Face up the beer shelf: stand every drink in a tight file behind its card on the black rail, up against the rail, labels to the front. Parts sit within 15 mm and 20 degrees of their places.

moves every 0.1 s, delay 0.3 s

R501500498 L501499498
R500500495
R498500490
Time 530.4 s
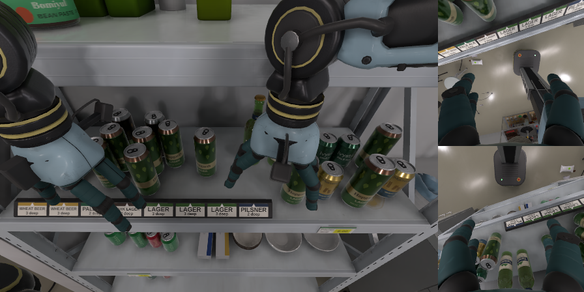C541 R521566300500600500405500531111t519434631i519566631m481566631r481434631e572496245 L451566292500600500595500469112t519566631i519434631m481434631r481566631e387518251 E518541

R496499485
R496499482
R497499484
hold
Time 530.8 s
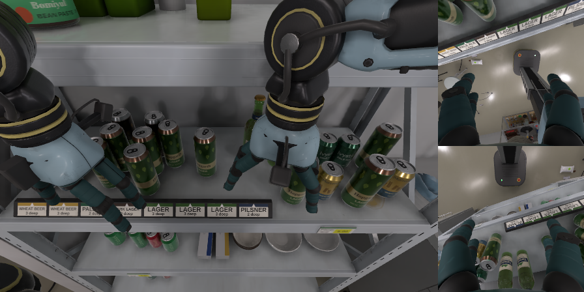C541 R520566299500600500405500531111t519434631i519566631m481566631r481434631e572496244 L451566292500600500595500469112t519566631i519434631m481434631r481566631e387518251 E518541

L501500499
hold
hold
hold
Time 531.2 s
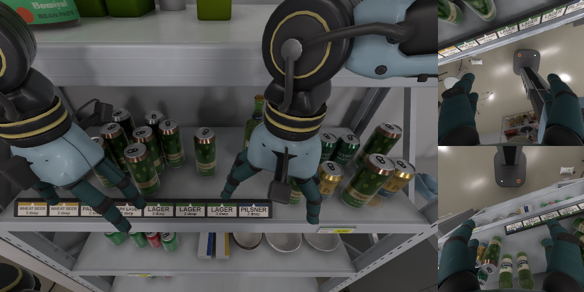C541 R519566294500600500405500531111t519434631i519566631m481566631r481434631e572495242 L451566292500600500595500469112t519566631i519434631m481434631r481566631e387518251 E518541

hold
hold
R501499497
R501499496
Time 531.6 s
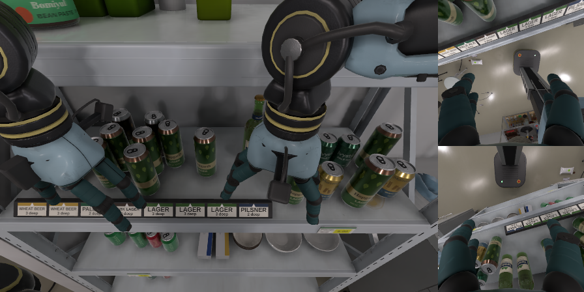C541 R519566294500600500405500531111t519434631i519566631m481566631r481434631e572495242 L451566292500600500595500469112t519566631i519434631m481434631r481566631e387518251 E518541

hold
hold
hold
hold
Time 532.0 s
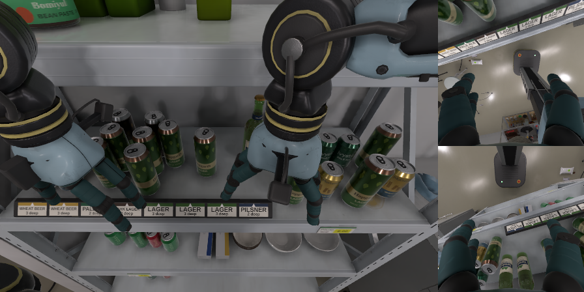C541 R519566294500600500405500531111t519434631i519566631m481566631r481434631e573494242 L451566292500600500595500469112t519566631i519434631m481434631r481566631e387518251 E518541

B496499507
B489498522
B481497540
B474495554
B469494562
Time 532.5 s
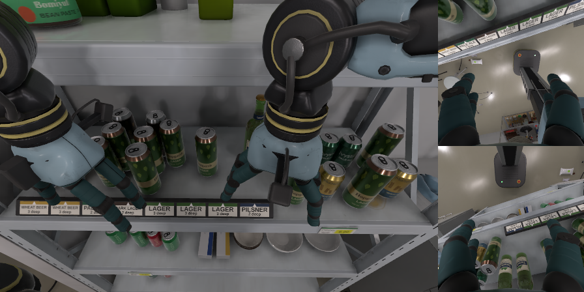C542 R519566293500600500405500531111t519434631i519566631m481566631r481434631e572494241 L451566292500600500595500469112t519566631i519434631m481434631r481566631e387518250 E518541

B468494564
B470494560
B475495551
B482496536
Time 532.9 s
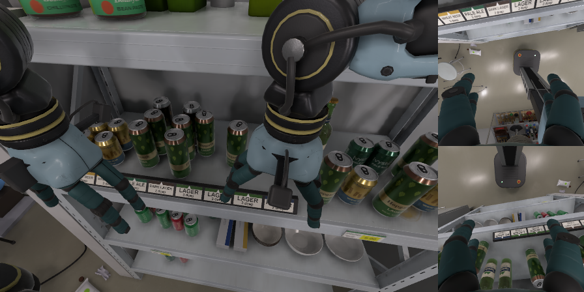C541 R519565293500600500405500531111t519434631i519566631m481566631r481434631e574494240 L451566291500600500595500469112t519566631i519434631m481434631r481566631e389518254 E518541

B491498518
hold
hold
hold
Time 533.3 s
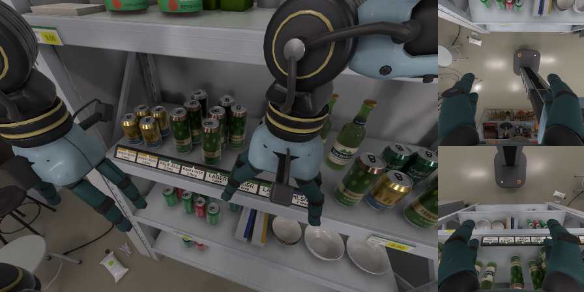C541 R519565294500600500405500531111t519434631i519566631m481566631r481434631e574495243 L451566292500600500595500469112t519566631i519434631m481434631r481566631e388518254 E518541

hold
hold
hold
hold
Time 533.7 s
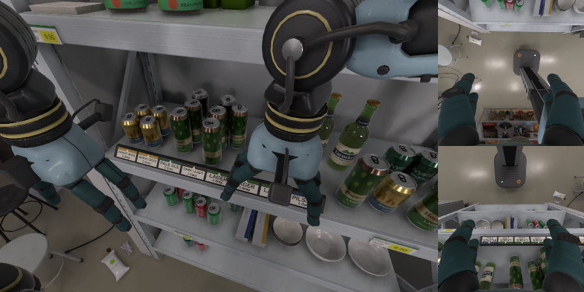C542 R519566294500600500405500531111t519434631i519566631m481566631r481434631e572494241 L451566292500600500595500469112t519566631i519434631m481434631r481566631e387518250 E518541

hold
hold
hold
hold
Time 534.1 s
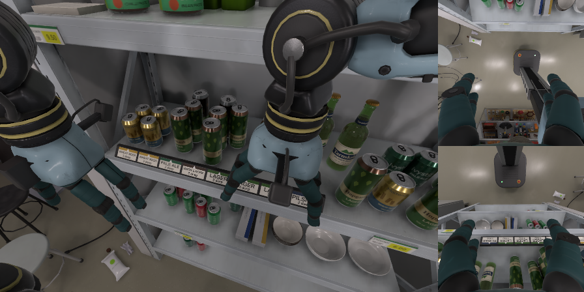C541 R519565294500600500405500531111t519434631i519566631m481566631r481434631e573494242 L451566292500600500595500469112t519566631i519434631m481434631r481566631e387518251 E518541

hold
hold
R501496498e500497501 L501496498e500496501
R501489499e500490501 L501489499e500489501
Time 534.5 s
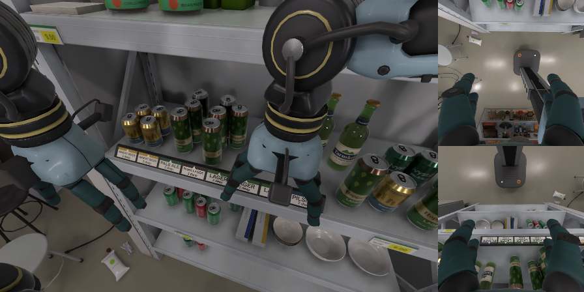C541 R519566294500600500405500531111t519434631i519566631m481566631r481434631e573494241 L451566292500600500595500469112t519566631i519434631m481434631r481566631e387518251 E518541

R501480499e500481500 L501480499e500481500
R501473498e500475499 L501473498e500475500
R501469498e500473499 L501469498e501472500
R501471498e500473500 L501470498e501472500
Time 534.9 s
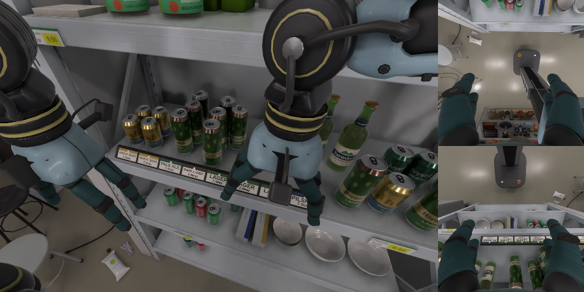C541 R519565294500600500405500531111t519434631i519566631m481566631r481434631e573495241 L451565292500600500595500469112t519566631i519434631m481434631r481566631e387519251 E518541

R501476498e499474501 L501476498e500474500
Re499482502 L501486498e499482501
hold
hold
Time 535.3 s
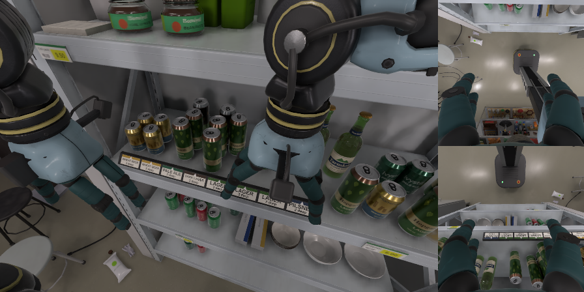C541 R519564294500600500405500531111t519434631i519566631m481566631r481434631e573494241 L451564292500600500595500469112t519566631i519434631m481434631r481566631e388518251 E518541

hold
hold
E499500
E484503
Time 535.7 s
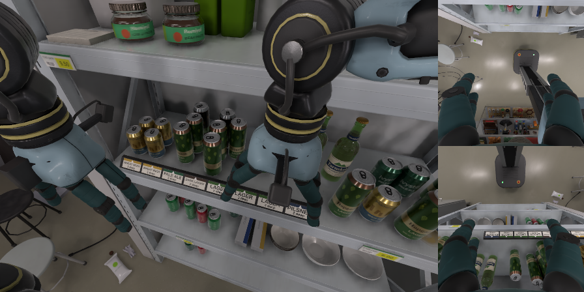C541 R519566294500600500405500531111t519434631i519566631m481566631r481434631e573494241 L451566292500600500595500469112t519566631i519434631m481434631r481566631e387518251 E518541

E459508
E436513
E430514
L501499499 E447511
R501499498
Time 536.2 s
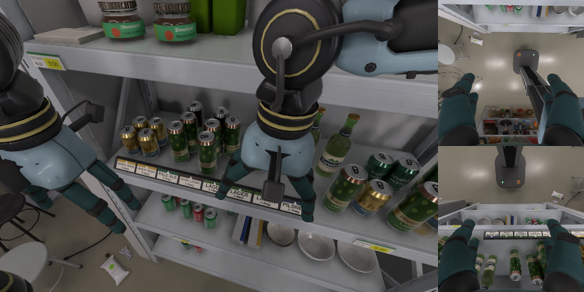C542 R515565295500600500403500526111t519434631i519566631m481566631r481434631e572494246 L448566289500600500597500474112t519566631i519434631m481434631r481566631e386518244 E515542

hold
L501499498
hold
hold
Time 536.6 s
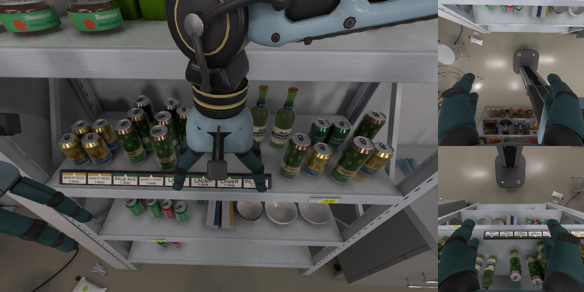C545 R499564297500600500400500501111t519434631i519566631m481566631r481434631e566493263 L434565275500600500600500499112t519566631i519434631m481434631r481566631e386517217 E501545

hold
R499496499498497507500t500503500i500497500m500497500r500503500 L509494506502504496500t500497500i500504500m500504500r500496500
R495491500495493516500t500512500i500488500m500488500r500512500 L517487514505509491500t500488500i500512500m500512500r500488500
R491483502493487530500 L531475525509517483500t500488500i500512500m500512500r500488500
R489475504492482541500t500511500i500489500m500489500r500511500 L541463533513523475500t500489500i500511500m500511500r500489500
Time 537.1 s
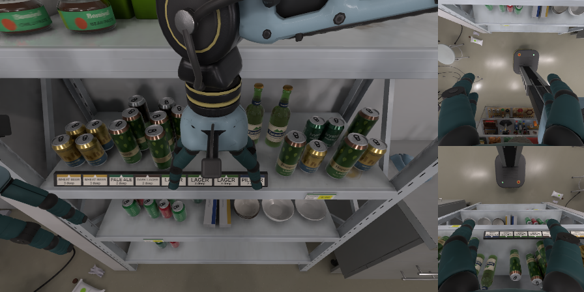C545 R497564297500600500400500500111t519434631i519566631m481566631r481434631e565493265 L434564275500600500600500500112t519566631i519434631m481434631r481566631e386517215 E500545

R489466507494481551500t500510499i500490499m500490499r500510499 L548451536517527466500t500490500i500511500m500511500r500489500
R490458510497482557500t500503501i500495501m500495501r500505501 L548441534519527459500t500496501i500506501m500506501r500494501
R494451513503486561500t500513500i500479500m500479500r500521500 L538432527520525451500t500486500i500521500m500521500r500479500
R499445516507492562500t500502500i500497500m500497500r500503500 L526427520519521445500t500499500i500502500m500502500r500498500
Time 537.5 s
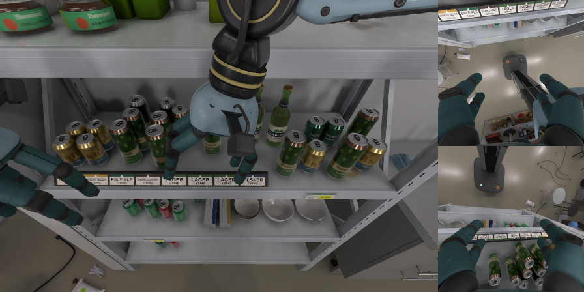C545 R493558298467594489407465486089t519447631i519553631m481553631r481447631e578499270 L444556284522597508596481479090t519553631i519447631m481447631r481553631e384517222 E500545

R506441520511499561500t500514499i500481499m500481499r500519499 L509429514514515439500t500488499i500519499m500519499r500481499
R512439523512505560500t500497499i500506499m500506499r500494499 L495435512507510436500t500503499i500494499m500494499r500506499
R519441526512511556500 L483447513496506435500
R524445528509515552500 L475459515486505437500e506608537
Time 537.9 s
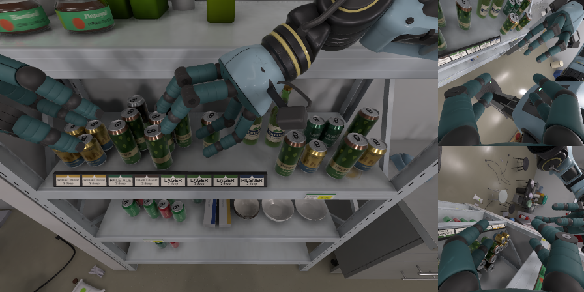C545 R489541302416552482454416472068t519456632i519541632m481541632r481459632e599518275 L458533293572568513563443447068t519544632i519459632m481459632r481541632e376528231 E500545

R529453527503517545500t500497500 L468472517477504439500t500503500e519604525
R533462524497517540500i500502500m500502500r500498500 L462480519470503441500e527594508
R534471519491515535500 L454488519466502444500e531583491
R534478513487511532500 L446494518463502445500e534570480
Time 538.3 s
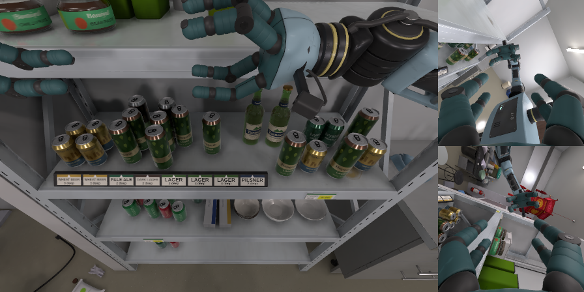C545 R494520311400494496508408462074t519454631i519545631m481545631r481455631e612540274 L453514298600502506505414449074t519545631i519455631m481455631r481545631e372560243 E500545

R535482509482507530500 L438500518462503446500
R538484507478505529500 L432505519461504447500
R546482506474503530500 L428511519462505447500
R556479507472503530500 L425516517463506446500
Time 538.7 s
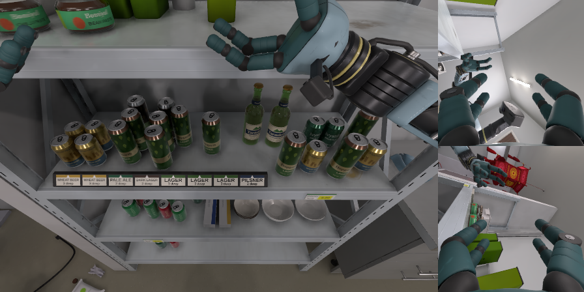C545 R505509317411457514537413467076t519454631i519546631m481546631r481454631e614559272 L437508305582444516446417484076t519546631i519454631m481454631r481546631e381589242 E500545

R568474506473505529500 L424521515465507444500
R577472505475507528500 L424526512467509443500
R583472502478509526500 L426533509470510442500
R586475500480511524500 L429538507472511441500
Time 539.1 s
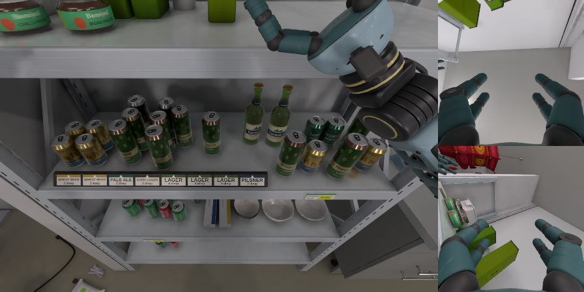C545 R521502321429438534563423490076t519454631i519546631m481546631r481454631e611580269 L411511312539419544408464516076t519546631i519454631m481454631r481546631e392604231 E500545

R587481499480512523500 L435543505475512440500
R587487498480513522500 L443547503478513439500
R588495496478514522500 L454551502480514438500e518510496
R588504495477515521500 L465553502482515438500
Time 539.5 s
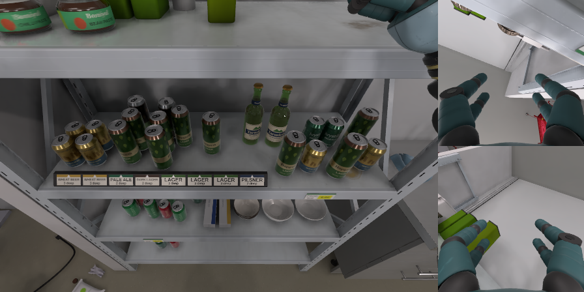C545 R548493322452433557581442500076t519454631i519546631m481546631r481454631e605594265 L385522317494429570411536528076t519546631i519454631m481454631r481546631e401609221 E500545

R586517494474515521500 L479554503484516438500
R581529494472514520500 L490554504486516438500
R572543494470513518500 L502553504487516438500
R563555495468511515500 L512551504487515438500
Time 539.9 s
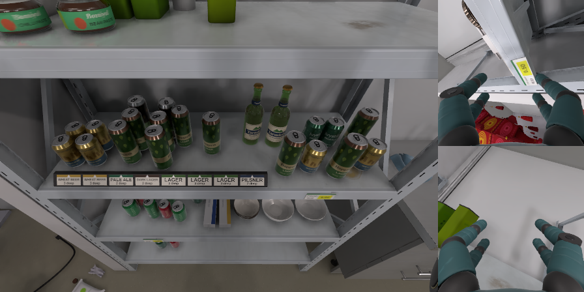C545 R574492322474440576591459500076t519454631i519546631m481546631r481454631e604597263 L370538318469458585454585525076t519546631i519454631m481454631r481546631e406612218 E500545

R550566496467509512500 L522549502485514438500
R539574497466506510500 L529547500483513439500e495500510
R527579497467503508500 L536545497481511439500e492498508
R518582497468500506500 L539543493478508441500
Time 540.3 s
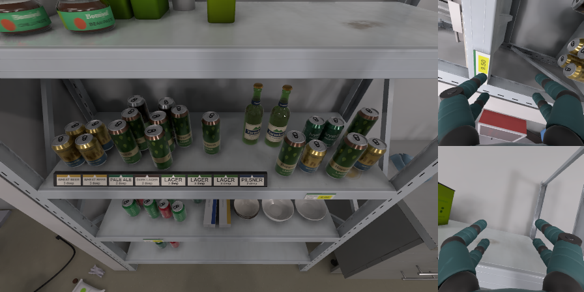C545 R601508322497470595598479496076t519454631i519546631m481546631r481454631e605599257 L369559321472501596536593510076t519546631i519454631m481454631r481546631e409615221 E500545

R510584497470497504500 L540538489476505446500
R503585496471495504500 L537532486476503453500
R497585493473493504500 L529524487479502464500
R493583490474492504500 L520516489484501475500
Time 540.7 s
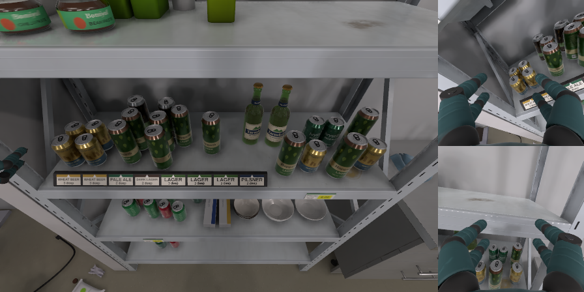C545 R611535321501507600599487500076t519454631i519546631m481546631r481454631e603604249 L382575320496534594588546487076t519546631i519454631m481454631r481546631e408615225 E500545

R490578487476491504500 L511509493490501486500
R488569486479491504500
R489554488484492504500
R491537490489494503500
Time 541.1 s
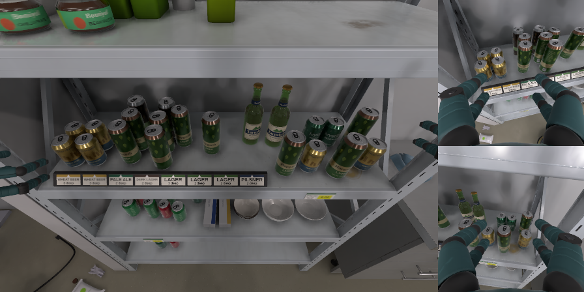C545 R610565319492536593599493511076t519454631i519546631m481546631r481454631e596612239 L392584316516551584598504480076t519546631i519454631m481454631r481546631e407614226 E500545

R495521494493497502500
hold
hold
hold
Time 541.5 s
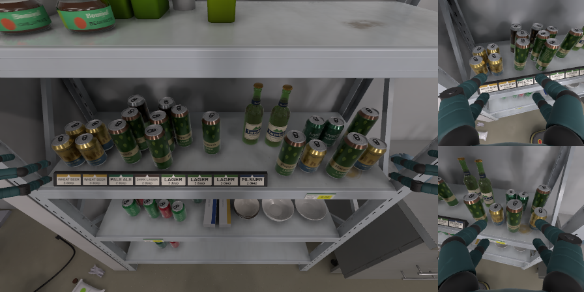C545 R606583316483551584598499520076t519454631i519546631m481546631r481454631e590615231 L393584315518553583598500479076t519546631i519454631m481454631r481546631e406614227 E500545

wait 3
R499500500 L500499498
hold
hold
R499499499
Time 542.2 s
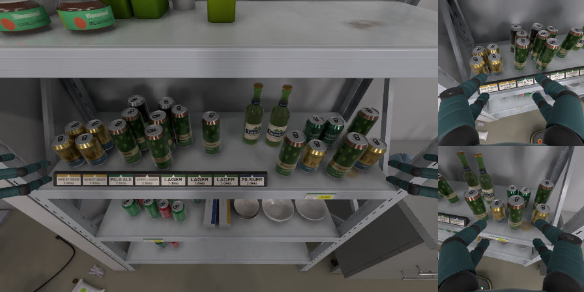C545 R606584315482553583598500520076t519454631i519546631m481546631r481454631e590615230 L393584316518553583598500479076t519546631i519454631m481454631r481546631e406614227 E500545

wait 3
L508500504500498500500
L517500510499495500500
L530502519496491501500
L540503526492488501500
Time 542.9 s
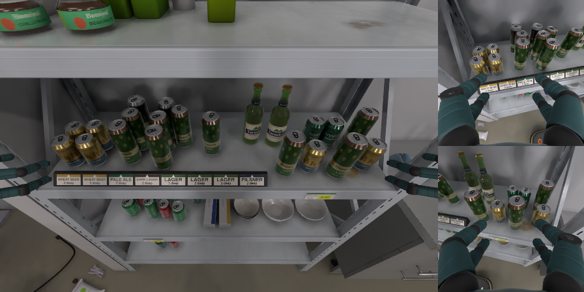C545 R605584316482553583598500520076t519454631i519546631m481546631r481454631e590615230 L393584315518553583598500479076t519546631i519454631m481454631r481546631e406614227 E500545

L549505532489486501500
L552506535487485500500
L554506536487484500500
L553505535489483500500e488476570
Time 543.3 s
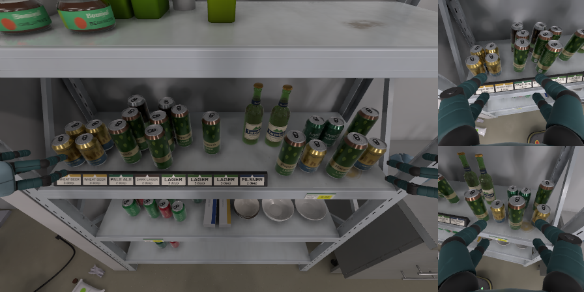C545 R605584316483553583598500520076t519454631i519546631m481546631r481454631e590615230 L401585321510557581599500488076t519546631i519454631m481454631r481546631e404613229 E500545

L553503535493483500500
L554501535498483500500
L556500535502483500500
L556499534504483501500
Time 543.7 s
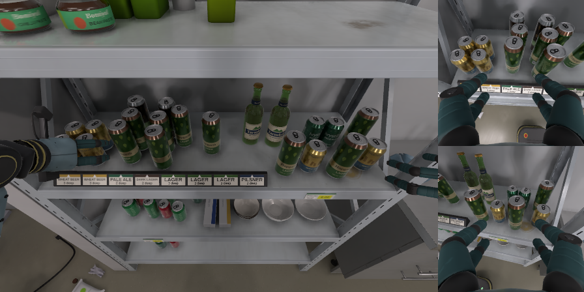C545 R605584315483553583598500520076t519454631i519546631m481546631r481454631e590615230 L418588333496569572600500506076t519546631i519454631m481454631r481546631e396605247 E500545

L554499533506484501500
L549498530507486502500
L540498524507489502500
L529499517505493502500e525493521
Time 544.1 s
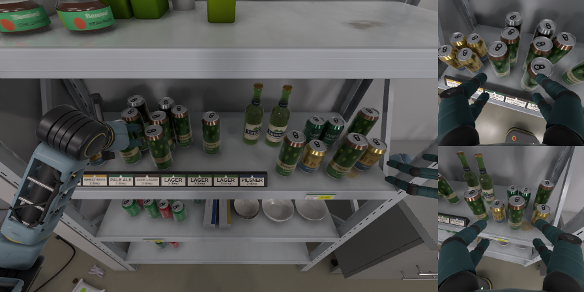C545 R605585315483553583598500520076t519454631i519546631m481546631r481454631e589615229 L436589345481570569596500527076t519546631i519454631m481454631r481546631e405602269 E500545

L516499509503496501500
hold
hold
hold
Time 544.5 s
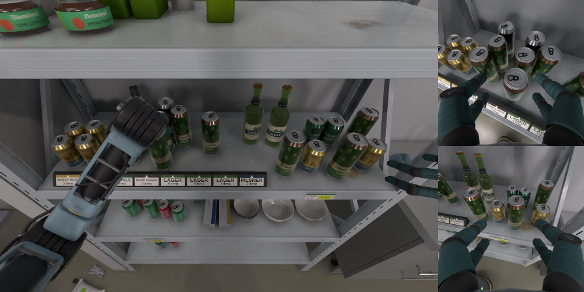C545 R605585315483553583598501520076t519454631i519546631m481546631r481454631e589615229 L450588355468564570591501541076t519546631i519454631m481454631r481546631e418600281 E500545

hold
L500500499
L498504502499500499500
L495511507497500498500
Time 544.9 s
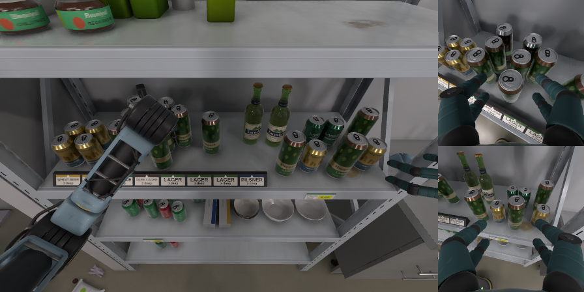C545 R605584315482553583598500520076t519454631i519546631m481546631r481454631e589615230 L452588356467564570591500542076t519546631i519454631m481454631r481546631e420599282 E500545

L492521513495500497500
L490531517494501497500
L490534516495501497500
L492531511496500498500
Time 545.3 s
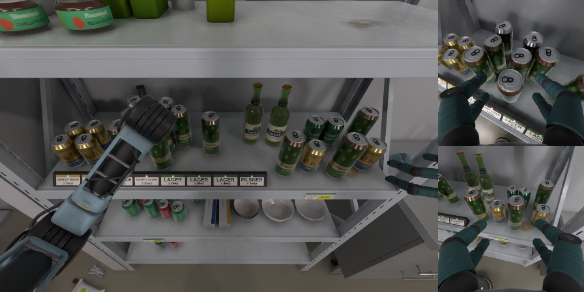C545 R605584315482553583598501520076t519454631i519546631m481546631r481454631e589615230 L451590358468565569591500542076t519546631i519454631m481454631r481546631e420599282 E500545

L495523505498500498500
hold
L499505499
hold
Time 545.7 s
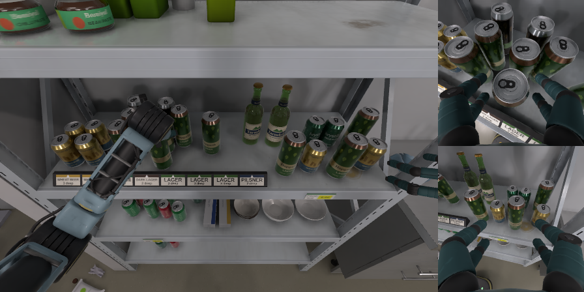C545 R605584315482553583598500520076t519454631i519546631m481546631r481454631e589615229 L449601363470570564591500542076t519546631i519454631m481454631r481546631e420601280 E500545

hold
hold
hold
hold
L499499499
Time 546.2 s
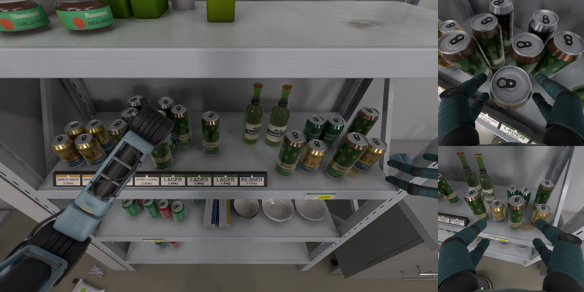C545 R605584315482553583598501520076t519454631i519546631m481546631r481454631e589615229 L448603363471571564591500542076t519546631i519454631m481454631r481546631e419603279 E500545

L498499499
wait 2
Lt500488500i500512500m500512500r500488500
hold
Lt500488500i500512500m500512500r500488500
Lt500498500i500503500m500503500r500497500
Lt500492498i500512498m500513498r500488498
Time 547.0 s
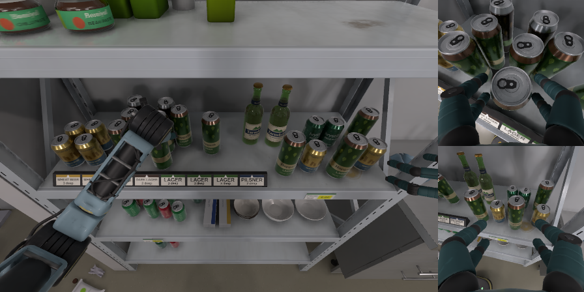C545 R605584315482553583598501520076t519454631i519546631m481546631r481454631e589615229 L448603363471571564591499542066t519541631i519458631m481458631r481542631e419602279 E500545

Lt500485497i500523495m500524495r500477495
Lt500481496i500528493m500529493r500472493
hold
L499498498500500500500t500483497
L499496499499500500500e498495503
L499494499
L499491499499500500500
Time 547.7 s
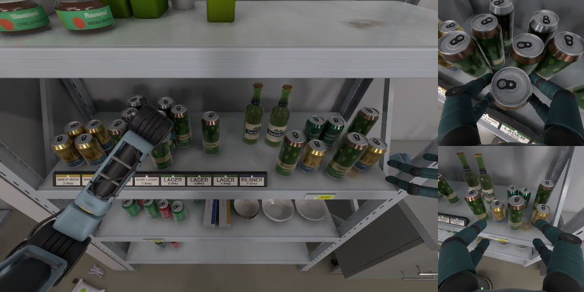C545 R605584315482553583598501520076t519454631i519546631m481546631r481454631e589615229 L448603363471571564591500542053t519534630i519465631m481464631r481535631e419602279 E500545

L500491498
hold
L500494497
hold
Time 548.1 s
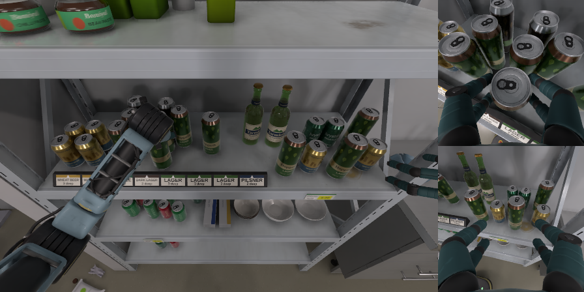C545 R605585315482553583598500520076t519454631i519546631m481546631r481454631e589615229 L448603363471572563591500542052t519534630i519466631m481464631r481535631e419601279 E500545

hold
hold
L498498497500503500500
L496498495500507500500
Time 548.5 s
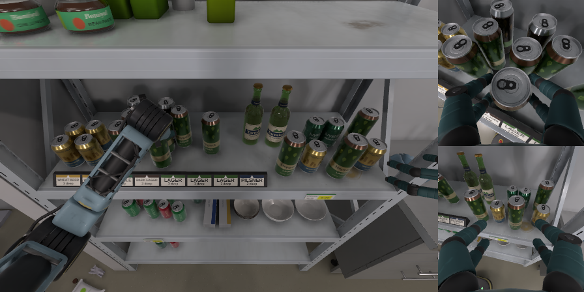C545 R605585315482553583598501520076t519454631i519546631m481546631r481454631e589615229 L448601363471572563591500542052t519534630i519466631m481464631r481535631e419601280 E500545

L494498494500513500500
L492498492500517500500
L490499492500520500500
L489498493500522499500
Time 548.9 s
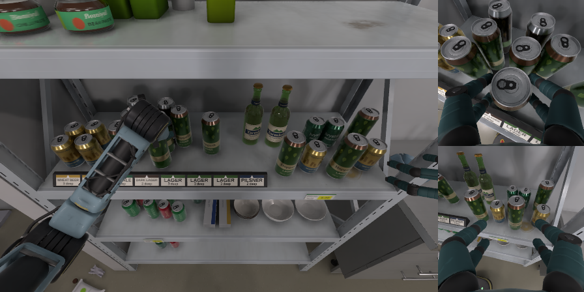C545 R605585315482553583598501520076t519454631i519546631m481546631r481454631e589615229 L448601362474572564593501537052t519534630i519466631m481464631r481535631e418601279 E500545

L489498494500523500500
L490498495500523500500e473496482
L490498496501523500500e474494484
L490498497501523500500e476493485
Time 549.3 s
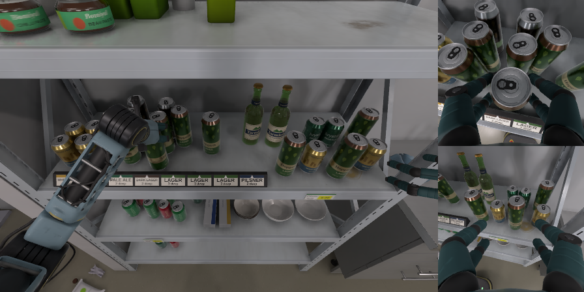C545 R605585315482553583598501520076t519454631i519546631m481546631r481454631e589615229 L445601361490572568599500515052t519534631i519466631m481464631r481535631e411602274 E500545

L490498498500522500500e479493487
L490497499500522500500
L491498500500522499500
L491497500500523499500
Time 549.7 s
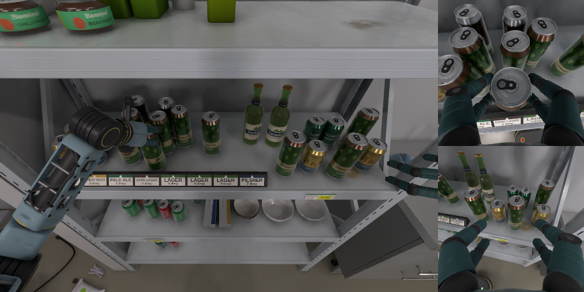C545 R605585315482553583598501520076t519454631i519546631m481546631r481454631e589615229 L443601360508572569599501487052t519534631i519466631m481464631r481535631e402601268 E500545

L491497501501522500500
L492497501501521500500
L494499501501517500500
L495500501501513500500
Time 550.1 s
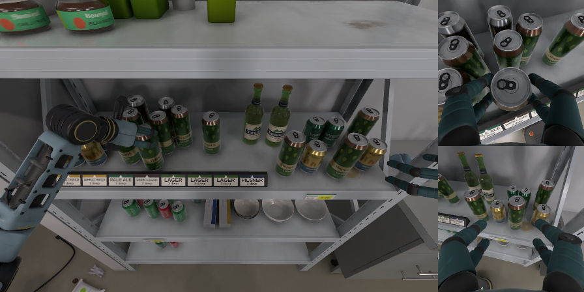C545 R605585315482553583598500520076t519454631i519546631m481546631r481454631e589615229 L440601361527573563592500462052t519534631i519466631m481464631r481535631e397598265 E500545

L497504500500508500500
L498506499
L499506498
hold
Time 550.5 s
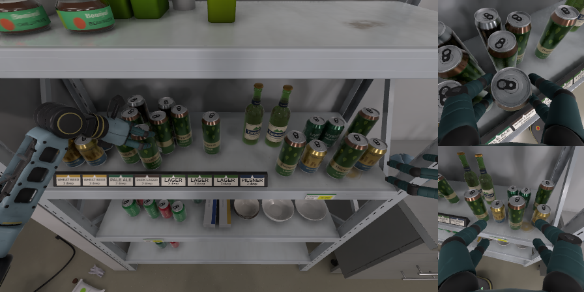C545 R605585315482553583598500520076t519454631i519546631m481546631r481454631e590615229 L438602361538572558583500444052t519534631i519466631m481464631r481535631e395596264 E500545

hold
hold
hold
Lt499488498i501520496m501521496r501480496
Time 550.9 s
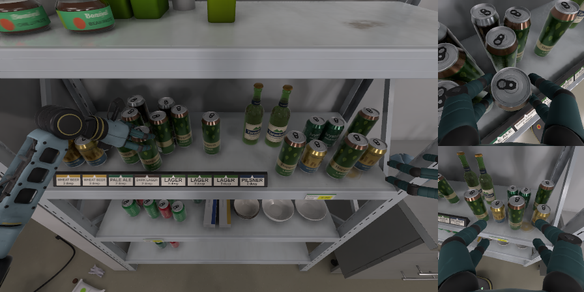C545 R605585315482553583598500520076t519454631i519546631m481546631r481454631e589615229 L438604362540572557582500442052t519534631i519466631m481464631r481535631e395596264 E500545

L500499499t500496499i500507499m500507499r500493499
Lt500501500i500499500m500499500r500501500
L500498498t500503500i500497500m500497500r500503500
Lt500505500i500495500m500495500r500505500
L500497498t500508500i500493500m500493500r500508500
L498493497501500499500m500495500r500505500
L496488496t499504500m500498500
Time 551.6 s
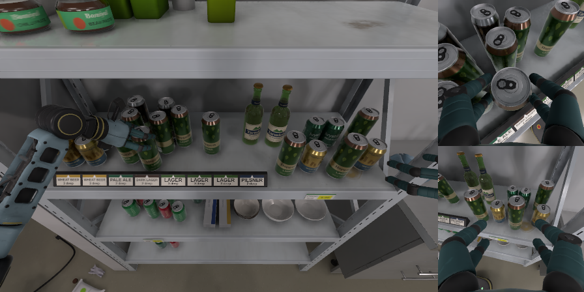C545 R605585315482553583598500520076t519454631i519546631m481546631r481454631e589615229 L438603362540572557582500443058t519537630i519463631m481462631r481537631e395596264 E500545

L495479495503500498500i500499500
L495473495505498496500
L497471497508496495500
L499473501509494494500
